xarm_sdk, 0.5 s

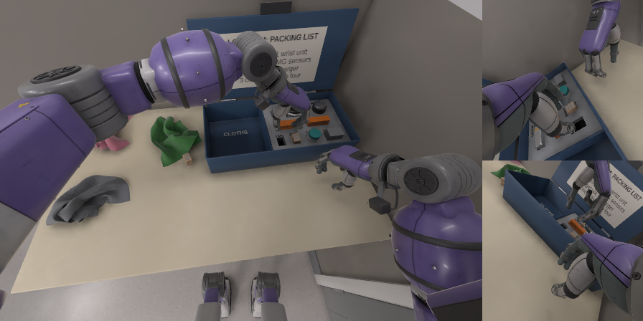R 359 -235 843, 1 0 -100, 90 43 1, 38, tips 15 20 125, 24 74 125, 6 73 126, -10 40 66. L 491 -128 896, 0 0 -100, -15 99 0, 33, tips 15 -23 125, 24 -71 125, 6 -71 125, -10 -40 66. Base. Head 0 60. Camera 156 0 1286, 50 0 -87, 0 -100 0
right.set_servo_cartesian([359.0, -235.4, 843.1, 179.7, 0.2, 115.3])
right.set_gripper_position(336)
right.move_thumb(14.6, 20.3, 124.6)
right.move_index(24.1, 73.5, 124.9)
right.move_middle(6.3, 72.9, 125.7)
right.move_ring(-9.8, 40.3, 65.8)
left.set_servo_cartesian([491.0, -128.3, 895.8, 179.9, 0.3, -171.4])
left.set_gripper_position(293)
left.move_thumb(14.9, -22.7, 124.7)
left.move_index(24.0, -71.1, 125.3)
left.move_middle(6.1, -70.7, 125.4)
left.move_ring(-9.9, -40.4, 65.8)
base.move(0.0, 0.0, 0.0)
head.move(-0.1, 60.1)

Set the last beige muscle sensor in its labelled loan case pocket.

right.set_servo_cartesian([359.2, -235.6, 843.0, 179.7, 0.3, 115.3])
right.set_gripper_position(337)
right.move_thumb(14.8, 19.7, 124.7)
right.move_index(24.1, 73.6, 124.9)
right.move_middle(6.3, 72.8, 125.8)
right.move_ring(-9.9, 41.1, 65.1)
left.set_servo_cartesian([481.8, -53.7, 897.4, 180.0, -0.2, -166.7])
left.set_gripper_position(294)
left.move_thumb(15.1, -22.6, 124.7)
left.move_index(24.0, -71.2, 125.2)
left.move_middle(6.1, -70.8, 125.4)
left.move_ring(-9.9, -40.4, 65.9)
